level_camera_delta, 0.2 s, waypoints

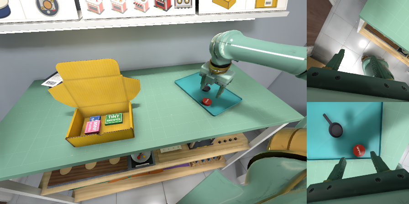R 252 351 411, 14 98 13, 65 1 -76, 67. L -521 306 -43, -11 98 17, 85 0 52, 70. Base. Head -32 46. Camera 437, 0 72 70, 100 0 0

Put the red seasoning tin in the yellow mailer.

R503506502500501499500 L500500500
